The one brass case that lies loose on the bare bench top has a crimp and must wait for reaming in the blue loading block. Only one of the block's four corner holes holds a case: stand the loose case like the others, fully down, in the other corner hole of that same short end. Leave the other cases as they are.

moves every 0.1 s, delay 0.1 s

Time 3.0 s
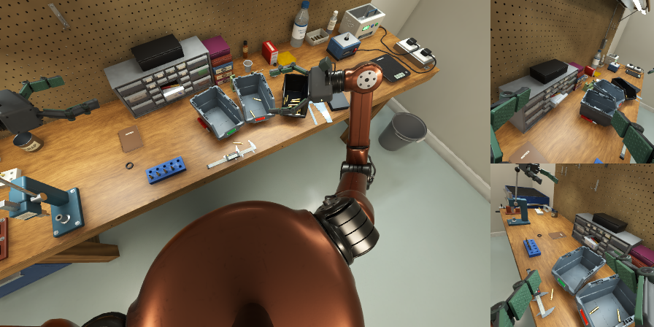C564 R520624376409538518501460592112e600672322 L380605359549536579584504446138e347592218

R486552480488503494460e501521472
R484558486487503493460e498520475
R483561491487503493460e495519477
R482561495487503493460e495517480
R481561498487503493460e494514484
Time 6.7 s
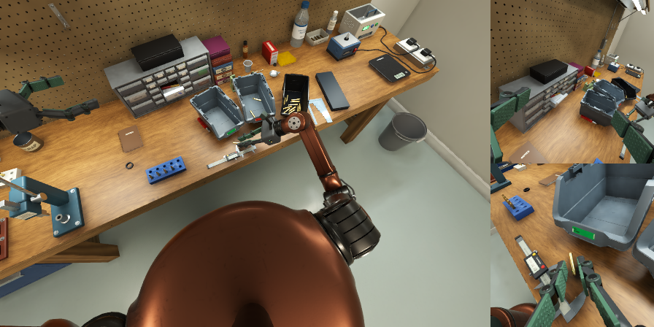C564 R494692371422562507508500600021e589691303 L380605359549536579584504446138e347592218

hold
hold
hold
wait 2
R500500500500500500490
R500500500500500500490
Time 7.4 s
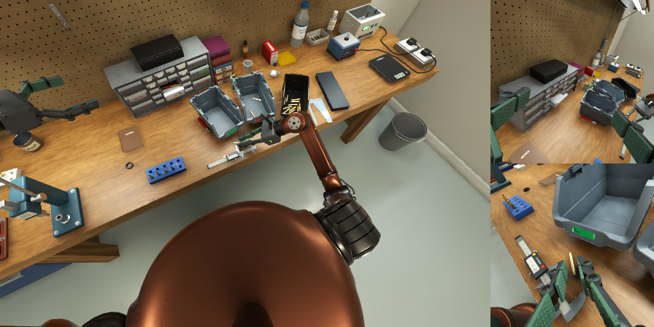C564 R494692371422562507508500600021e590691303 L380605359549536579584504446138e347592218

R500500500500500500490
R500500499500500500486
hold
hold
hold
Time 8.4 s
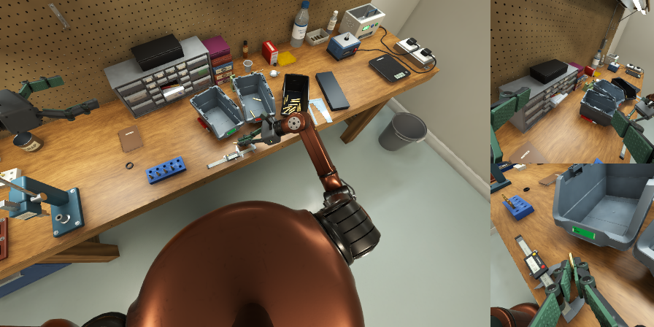C564 R494692371422562507509500600008e590691303 L380605359549536579584504446138e347592218

R496469495496504498500
R491463490491508496500
R486462486487512493500e491487531
R483465483484514492500e485487534
R480470481483515492500e479488536
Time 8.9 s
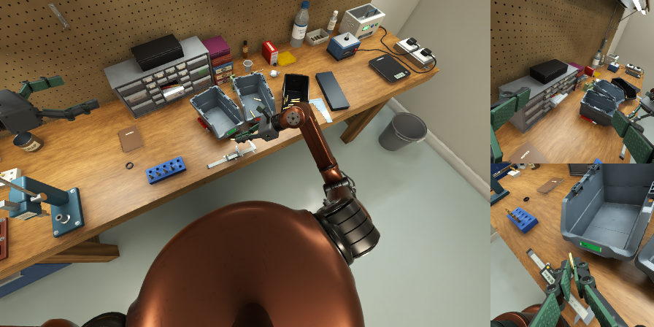C564 R491680368426566508518509598008e589687310 L380605359549536579584504446138e347592218

R478474480483516492500e475487536
R475477480483516492500e474484539
R472479479483516491500e479475543
R470482480483516491500e484466546
R469484480483515492500e486459547
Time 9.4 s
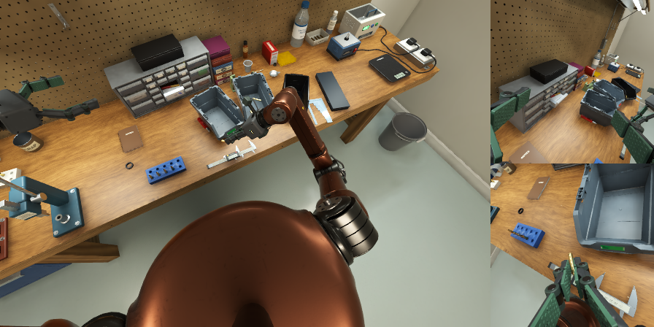C564 R481669360436576506541528587008e580681325 L380605359549536579584504446138e347592218

R468486482483515492500e484458545
R467487483483516492500e478459542
R466488484483516492500e470463537
R465490484483516492500e468463534
R464491485483516492500e467463531
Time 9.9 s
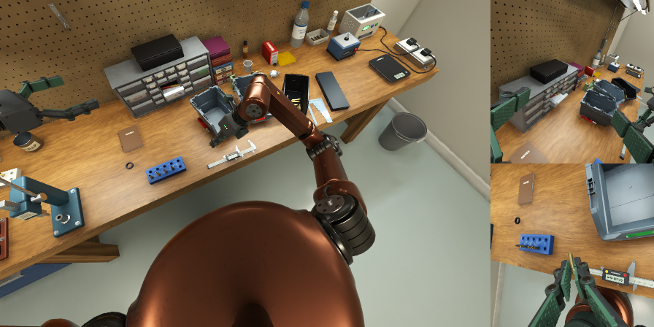C564 R469664353446584501561539569008e572664344 L380605359549536579584504446138e347592218

R464492487483516492500e464467526
R464493488483516492500e460473520
R463494488483516493500e460475517
R463495488484516492500e459479513
R463496489484516492500
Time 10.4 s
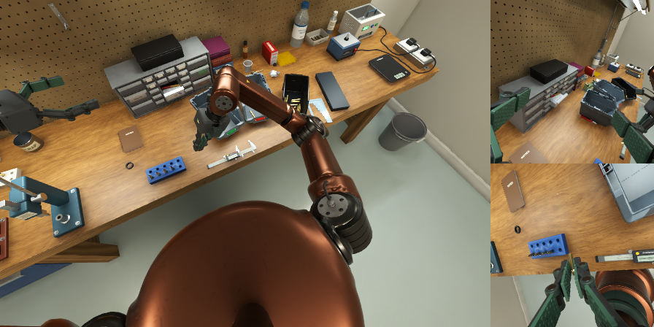C564 R453661347456589490580544540008e556651354 L380605359549536579584504446138e347592218

R463497490484516492500e456488505
R463498490483516492500e461483505
R462499490484516492500
R462500491484516493500
R462501492484516493500
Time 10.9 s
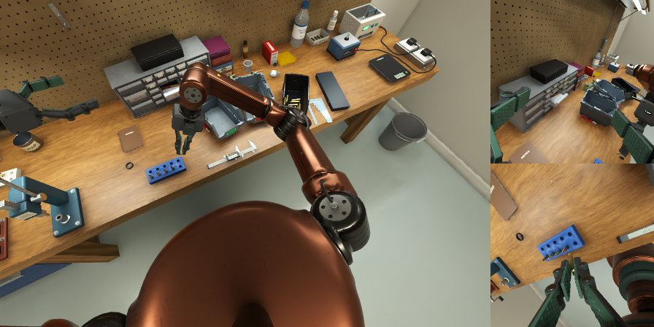C564 R439660343463591479591540513008e539643357 L380605359549536579584504446138e347592218

R462503492484516493500
R462504493484516492500
R463506493484517492500
R463508494484517492500
R464509494484517492500
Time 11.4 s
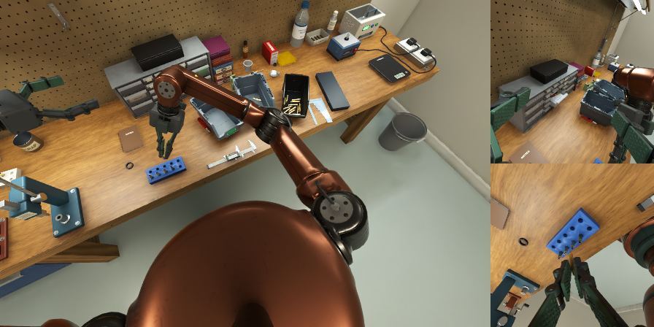C564 R422662340468588464594527481008e522642354 L380605359549536579584504446138e347592218

R464512495484516492500
R465515496484516493500
R468519497485516493500
R472522498485515493500
R477525498488513494500
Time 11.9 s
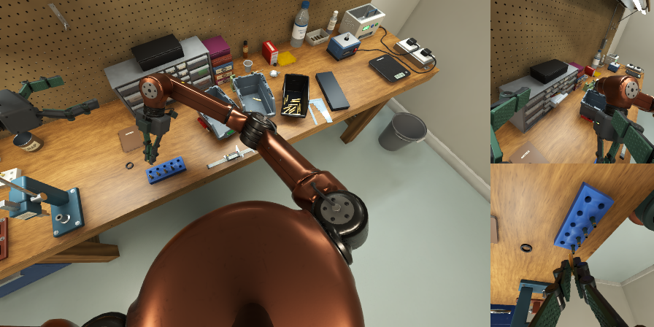C564 R407668338468582452589508455008e509641349 L380605359549536579584504446138e348592218

R482528499491509496500
R488526499496506498500
R494521500
R498513500500501500500
hold
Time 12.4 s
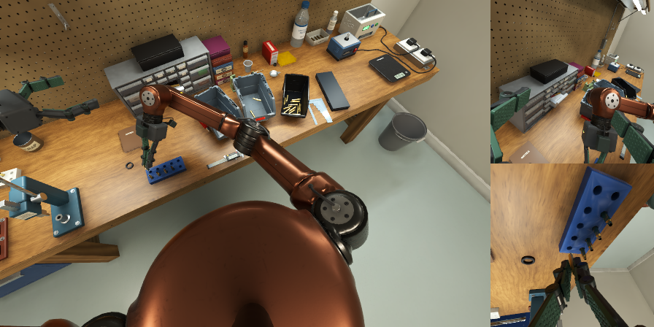C564 R401678338467578447584499446008e503644345 L380605359549536579584504446138e348592218

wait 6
R501499500
hold
hold
hold
R501501499
R501502499
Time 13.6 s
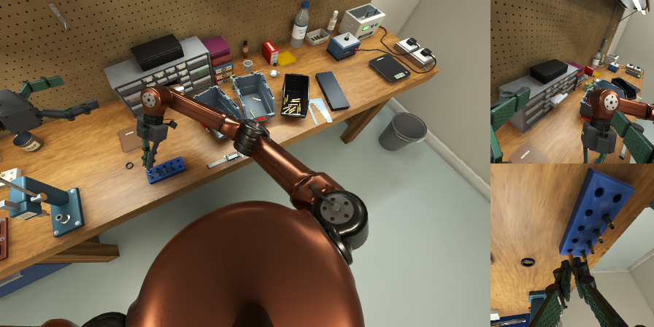C564 R401679338467578447584499446008e503645344 L380605359549536579584504446138e347592218

R501503499
R501503499
R500504499
R500505499
R500506500
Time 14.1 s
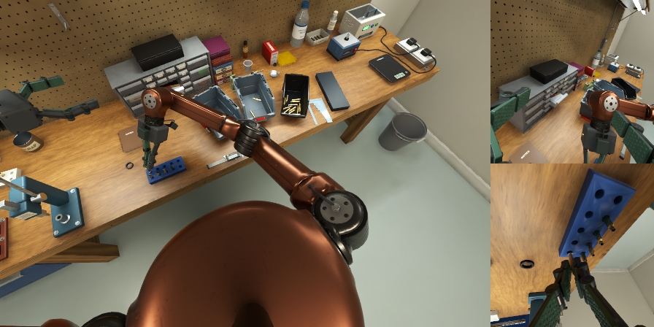C564 R401680338467578447584499446008e503646344 L380605359549536579584504446138e347592218

R501507500
R501507500
R501507500
R500507500
R500507500
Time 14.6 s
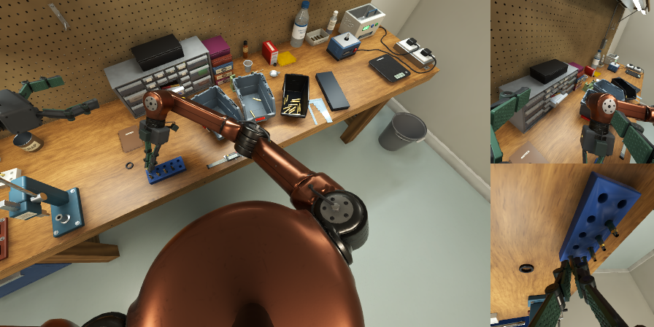C564 R401683338467578447584499446008e503647344 L380605359549536579584504446138e347592218

R500506499
hold
R501503500
R500502500
R501503500
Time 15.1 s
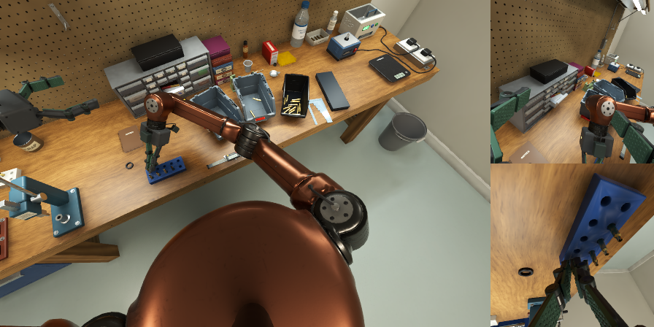C564 R401685338467578447584499446008e504648343 L380605359549536579584504446138e347592218

R500502500
hold
hold
R500500500
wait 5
R501500500500500500510
R501500500500500500508
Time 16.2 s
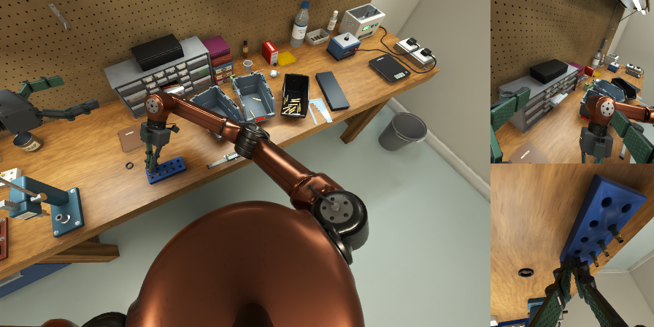C564 R401686338467578447584499446008e503648343 L380605359549536579584504446138e347592218

hold
hold
R500498500
R502493502
R504486506
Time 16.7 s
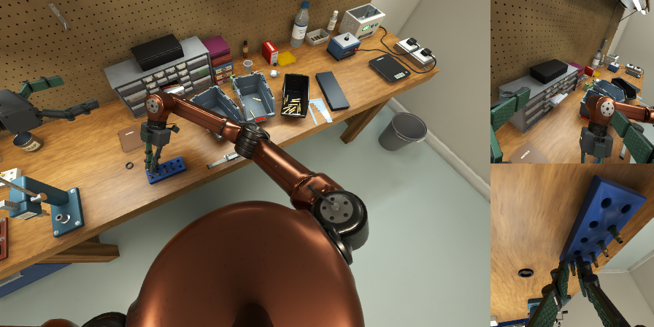C564 R401686338467578447584499446016e504648343 L380605359549536579584504446138e347592218

R509477514
R513469521500500500503
R517466527
R518467529500500500514
R518472526
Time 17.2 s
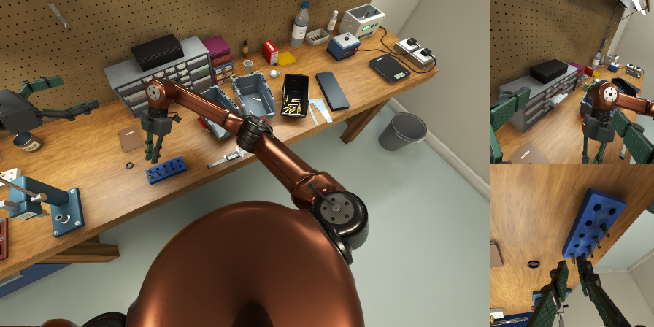C564 R405677344467578447584499446019e506643347 L380605359549536579584504446138e347592218

R515477523500500500522
R512483518
R508488513
R505493507
hold
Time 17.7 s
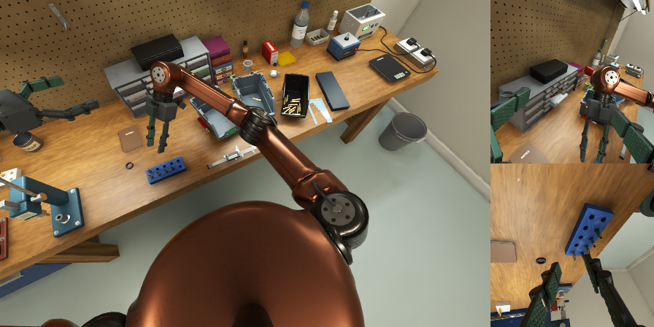C564 R410668353467578447584499446045e508637350 L380605359549536579584504446138e347592218

hold
hold
hold
hold
hold
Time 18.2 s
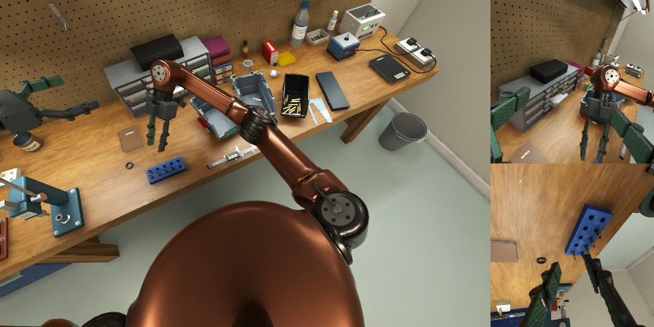C564 R411667354467578447584499446044e508636351 L380605359549536579584504446138e347592218

hold
hold
hold
hold
hold
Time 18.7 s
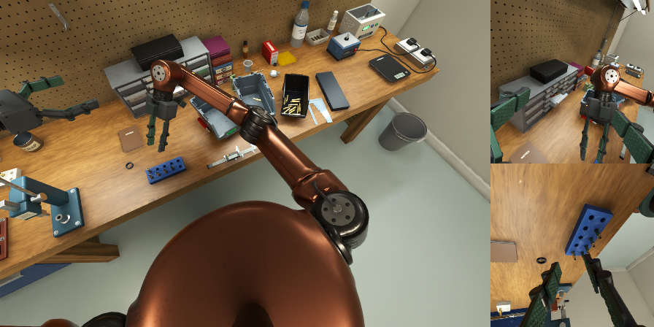C564 R411667354467578447584499446044e508636351 L380605359549536579584504446138e347592218

hold
hold
hold
hold
hold
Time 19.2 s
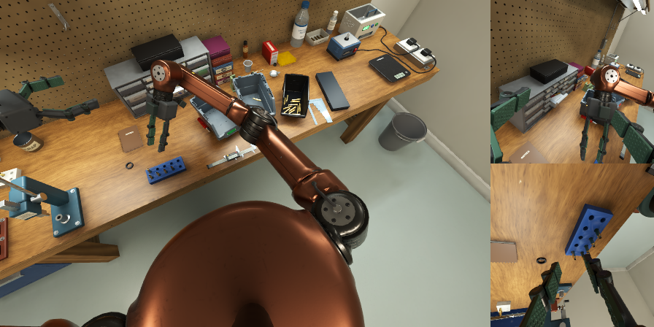C564 R411667354467578447584499446044e508636351 L380605359549536579584504446138e347592218

done
